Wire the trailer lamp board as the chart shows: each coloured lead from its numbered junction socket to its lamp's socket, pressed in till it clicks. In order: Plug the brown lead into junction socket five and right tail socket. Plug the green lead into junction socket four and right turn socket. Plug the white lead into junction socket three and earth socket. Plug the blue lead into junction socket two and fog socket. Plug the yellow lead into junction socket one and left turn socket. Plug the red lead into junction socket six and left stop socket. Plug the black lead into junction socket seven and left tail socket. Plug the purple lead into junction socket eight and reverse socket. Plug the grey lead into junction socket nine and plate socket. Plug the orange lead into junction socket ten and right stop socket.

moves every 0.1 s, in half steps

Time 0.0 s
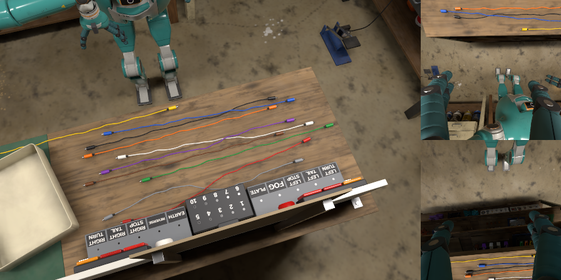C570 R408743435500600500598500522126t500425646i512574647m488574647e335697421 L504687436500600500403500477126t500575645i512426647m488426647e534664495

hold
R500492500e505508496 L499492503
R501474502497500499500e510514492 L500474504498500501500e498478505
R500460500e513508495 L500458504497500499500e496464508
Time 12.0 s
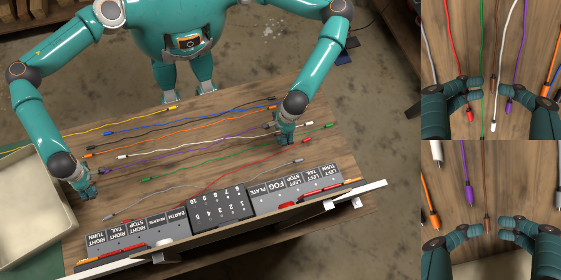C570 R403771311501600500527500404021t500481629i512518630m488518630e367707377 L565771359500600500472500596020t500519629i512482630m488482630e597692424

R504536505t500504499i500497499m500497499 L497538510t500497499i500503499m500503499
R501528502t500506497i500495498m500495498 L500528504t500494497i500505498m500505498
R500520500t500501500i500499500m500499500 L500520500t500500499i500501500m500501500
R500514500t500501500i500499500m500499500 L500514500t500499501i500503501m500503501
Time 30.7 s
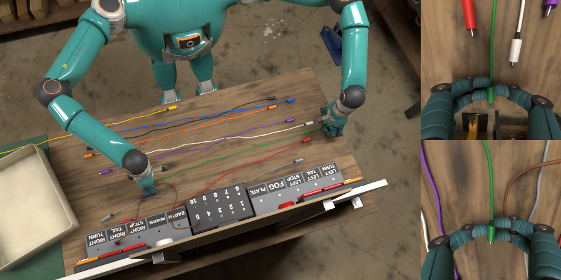C570 R451778315501600499529499404006t500488628i512511629m488512629e393705362 L612779369500600500469500595005t500512629i512491630m488488630e605691438

L501500497
hold
hold
hold
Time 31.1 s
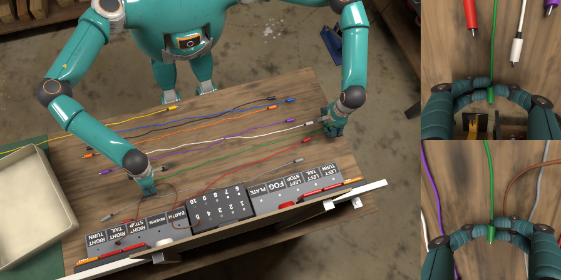C570 R451778315501600499529499404006t500488628i512511629m488512629e393705362 L612779369500600500469500595005t500512629i512491630m488488630e605691437

R498494505t500512493i500489495m500489495 L499484498t500487492i500511494m500513494
R497474503t500516489i500485492m500485492e499480503 L499462498t500482487i500515491m500516490
R497448499499502498500t500517488m500484491 L495438498496498501500m500517490
R495432493497504492500t500517488i500485492 L487424494493496505500t500481486i500515490
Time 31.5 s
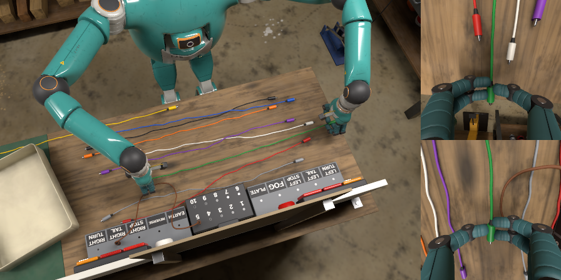C570 R450773316501600500529499404005t500489628i512510629m488511629e392701362 L611771368499600499469501595004t500511629i512492630m488489630e605688440

R484432480495510481500 L465420479485492516500
R475438467493514469500 L440420460476490528500m500517490
R470450460488518462500t500518488m500484491 L428428450472488534500
R469454456485522459500 L421434442470488535500e500490513
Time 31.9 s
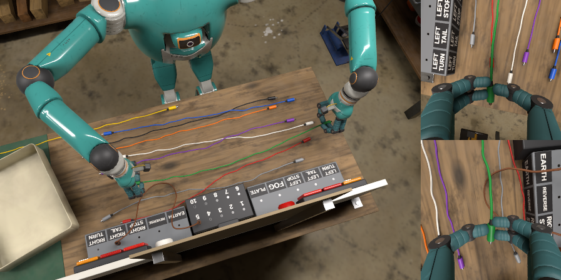C570 R445758308525596491515486402004t500489628i512510630m488511630e382698367 L598752359480596480460511591004t500511629i512492630m488489630e606685444

R471458455485524459500 L419446438469486533500e498492501
R470460454485524459500 L417452432469484533500
R470462454484524461500 L414462429471484532500
R472464453482526462500 L413468428471484530500
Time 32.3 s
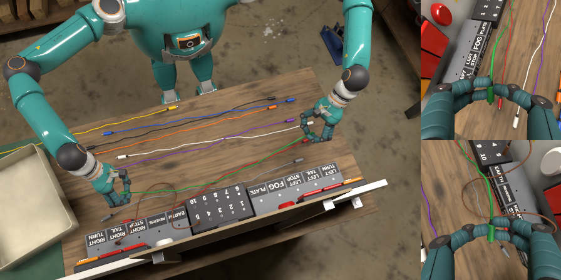C570 R440748298548583473492474404004t500489628i512510630m488511630e371698375 L579742344463582457446519582004t500511629i512492630m488489630e605684443

R474468452482528462500 L412476428472482529500
R472472453482528464500 L410480429475482531500e489506470
R471476451482530464500 L406484426475482531500e485510461
R473480450483530466500 L408486425475482531500e483516455
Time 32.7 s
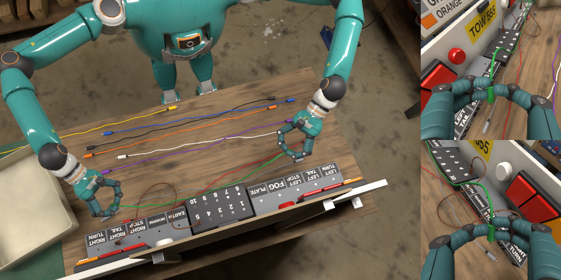C570 R434742286560564451463468413004t500489628i512510630m488511630e364700380 L559738327454563437432520570004t500511629i512492630m488489630e603686437

R472486448483532466500 L408492425475482531500e476518451
R472488447481534466500 L408494423475484531500e470520441
R472496447481536466500 L408498423475484531500e463526435
R474502448482536464500 L408506423477482530500
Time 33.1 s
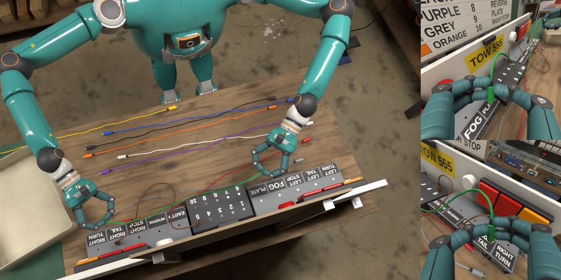C570 R427740274558541429435471430004t500489628i512510630m488511630e361703382 L539736310451540422420514558004t500511629i512492630m488489630e596691424

R475506450480536463500 L406508424474482529500
R476510451480536465500 L406512426473480525500
R474518454479536465500e513542484 L406522426475476524500
R474522454479538465500e518560480 L405530428476472522500
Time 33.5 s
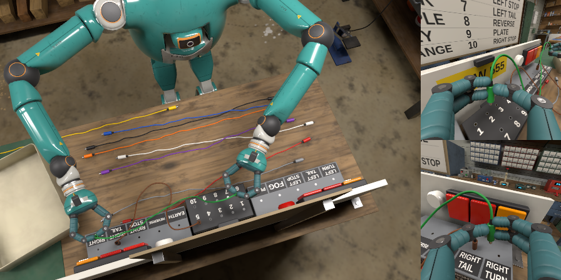C570 R422741265546518413415481451004t500489628i512510630m488511630e363710380 L522737296457518412411508545004t500511629i512492630m488489630e582699407

R473538455480542469500e529562474 L411548433478466517500
R476544458480542475500 L421558442480462510500
R485542471486536484500 L442562460487466505500
R492544484492530490500 L463564475494472500500
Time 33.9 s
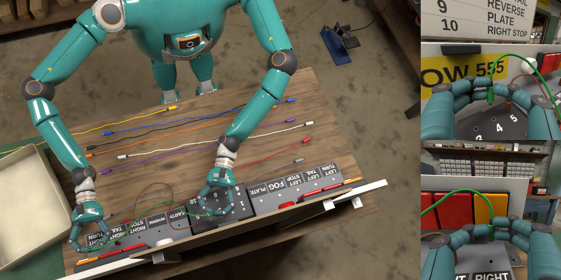C570 R416751256519499402402494481004t500489628i512510630m488511630e370723375 L505749283481502402402504519004t500511629i512492630m488489630e558713394

R495538493496518495500 L482554487497482499500
R499536498 L492542496
R500520500500502500500 L500524500
hold
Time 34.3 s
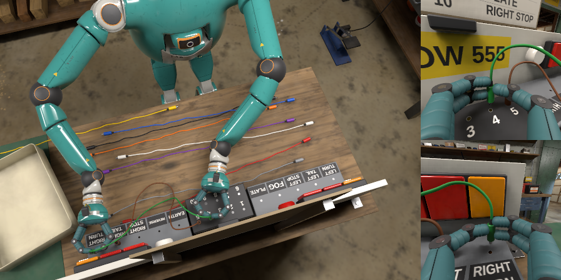C570 R416757255513498401401496487004t500489628i512510630m488511630e374728373 L504756282486501401401505514004t500511629i512492630m488489630e551720393

R500500500
hold
hold
hold
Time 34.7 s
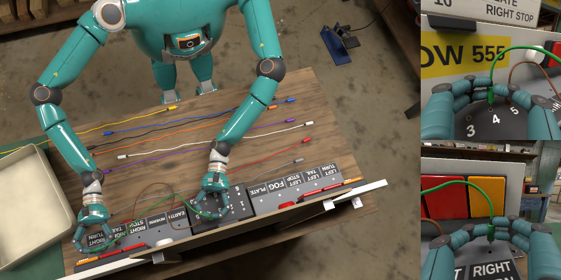C570 R416757255513498401401495487004t500489628i512510630m488511630e374728373 L504757282486501401401505514004t500511629i512492630m488489630e551720393

hold
hold
R501500491500500504500
R501502485501500508500 L500502500
R500510489
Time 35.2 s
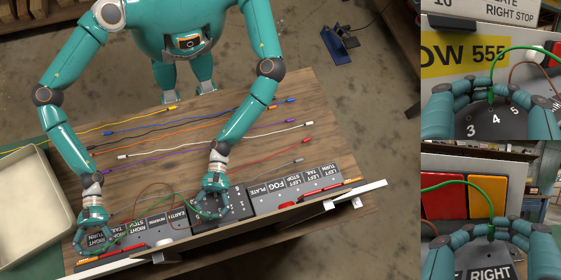C570 R416757253513499401401492487004t500489628i512510630m488511630e375728372 L504757282486501401401505514004t500511629i512492630m488489630e551720393

R499516498501500502500 L499504498
R499514513
R500506528 L500502500501500502500
R499500537 L500502500
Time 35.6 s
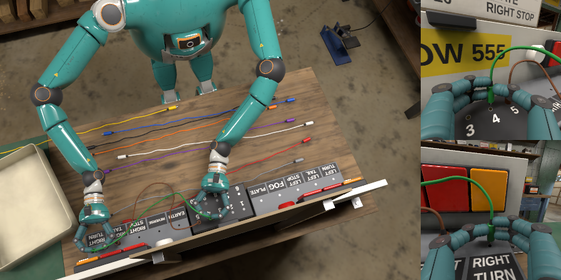C570 R416759257513499401401492487004t500489628i512510630m488511630e374729373 L504757281486502401401504514004t500511629i512492630m488489630e550721393

R501500536
R499500522 L499502498
L499502498
R500498489
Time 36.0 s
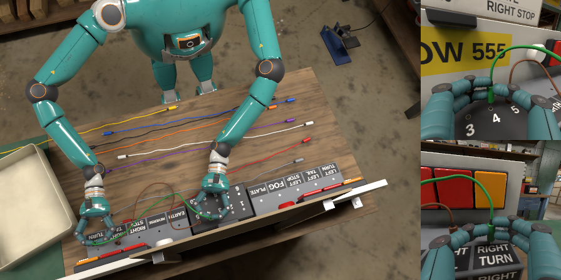C570 R416759261513499401401491487004t500489628i512510630m488511630e370727375 L504758281486502401401504514004t500511629i512492630m488489630e550721393

R502498478 L500502500
R504498477 L500502500
R503498484 L500504500
R502502493 L498506501
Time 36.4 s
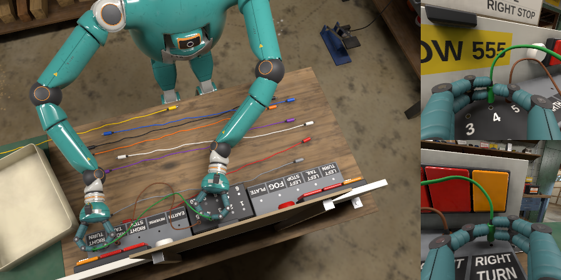C570 R416759257513499401401492487004t500489628i512510630m488511630e373729374 L504758281486502401401504514004t500511629i512492630m488489630e550722393

R499506498 L498510501
R500512500 L500516500
R500518500 L502520499503500501500
R502524499 L500524500506500500500
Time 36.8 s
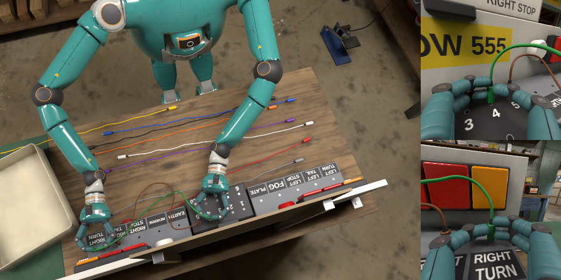C570 R416760257513498401401491487004t500489628i512510630m488511630e374730373 L503760281486502401401504514004t500511629i512492630m488489630e549724393

R502530499503500501500 L500530500508500499500
R502534499 L500534500508500499500
R502538499 L500538500
hold
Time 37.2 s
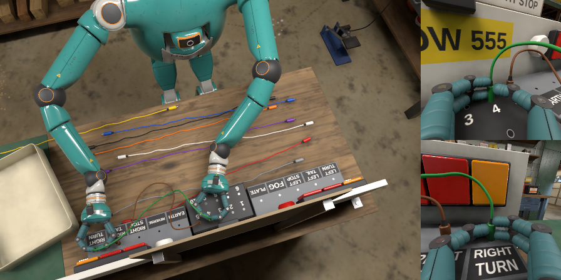C570 R416762257512498401401491488004t500489628i512510630m488511630e375732373 L503762281487504401401504513004t500511629i512492630m488489631e548724393

hold
R501522497 L499522498
R501514497 L499514498
R501510497 L499512498
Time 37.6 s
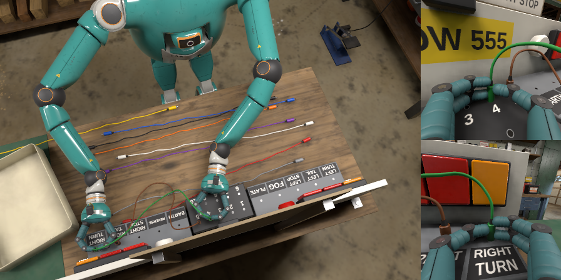C570 R416762257512499401401491488004t500489628i512510630m488511630e375731373 L503762281487505401401504514004t500511629i512492630m488489631e548724393

R501508497 L499508498
hold
hold
hold
R501502497 L499504498
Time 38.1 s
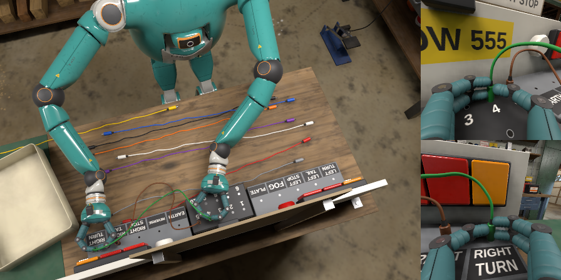C570 R416762257513499401401491487004t500489628i512510630m488511630e374731373 L503762281486506401401504514004t500511629i512492630m488489631e549723393

R501498497 L499498498
R501496497
hold
hold
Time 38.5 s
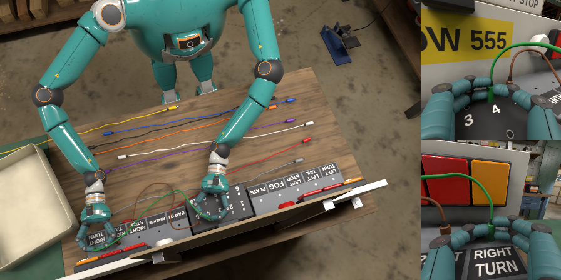C570 R416762257513500401401491487004t500489628i512510630m488511630e374730373 L503762281486506401401504514004t500511629i512492630m488489631e549723393

R502498499t500516489i500486492m500485492 L501500497t500483488i500514492m500516491
R502500499t500507495i500494496m500493496 L502502499t500492494i500505496m500507495
Rt500496500i500504499m500502499 Lt500503500i500495500m500497499
Rt500493501i500507500m500506500 Lt500507500i500491500m500494500
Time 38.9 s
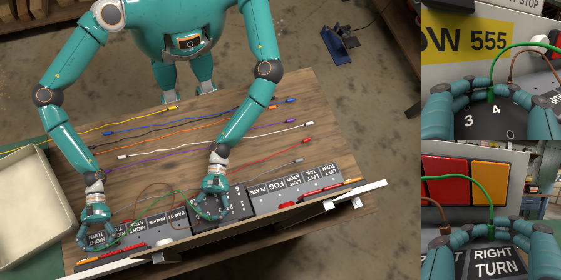C570 R416762257513500401401491487008t500487628i512512629m488513630e374730373 L503762281486506401401504514007t500513629i512490630m488487630e549723393

Rt500492502i500507501m500506501 L500504500t500508501i500490501m500494500
R500504500m500505501 L500504500i500494501
Rt500498501i500502501m500502501 Lt500502500
hold
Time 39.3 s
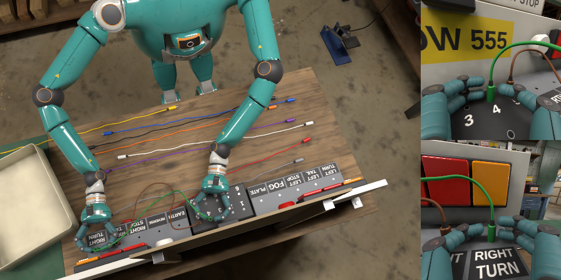C570 R416762256513500401401491487020t500481630i512518631m488518631e374730373 L504762281486506401401504514020t500519629i512482631m488482630e549723393

R498504501m500499500 Lt500499500
R498506501 L500504500m500501500
hold
L499502503
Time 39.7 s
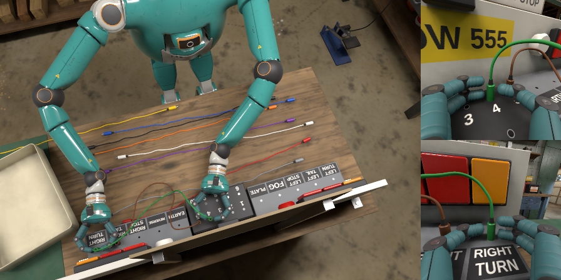C570 R416762256513500401401491487019t500481630i512518631m488517631e374731373 L503763281486506401401504514019t500519629i512482631m488483630e549723393

hold
L500500500
R500496504t500499500i500501500m500502500 L501502502t500502500i500499500m500498500
R499486513 L503502514
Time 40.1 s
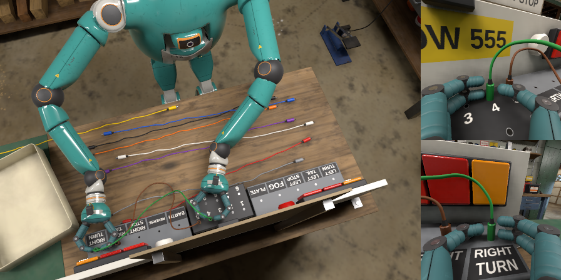C570 R416762257513500401401491487020t500481630i512518631m488518631e374730373 L503763282486506401401504514020t500519630i512482631m488482630e549723393

R496472525 L506500528i500499500
R496452536502496499500 L508492540500504500500
R497440537505488502500 L515478546502510499500
R502440533512472510500 L527456545504524500500
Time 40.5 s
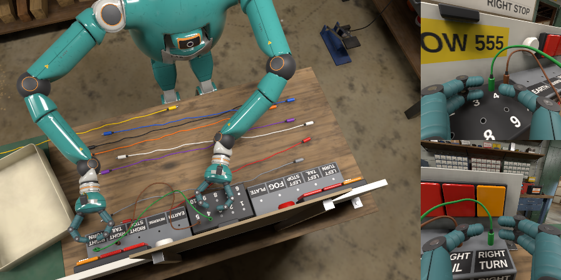C570 R416751264519503402402490481022t500480630i512519631m488519631e366722378 L506760291481507402402504519022t500520630i512481631m488481630e558718394

R508450533520460518500 L539440541508534499500
R511462534523458521500 L546440536511536496500e588430542
R511470536523460521500 L548442538514534491500
R510476539524460523500 L552448543516530486500
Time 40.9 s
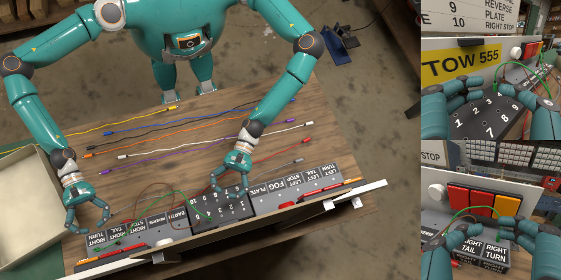C570 R418744272545523414415481451022t500480630i512519631m488519631e359708385 L515747299459517411410505543022t500520630i512481631m488481630e577704403

R510478545522458526500 L557454549518528480500
R509482552521458528500 L563458555521528475500
R509488559522458530500 L572464563523526470500
R510494562521460533500 L577474570524526468500
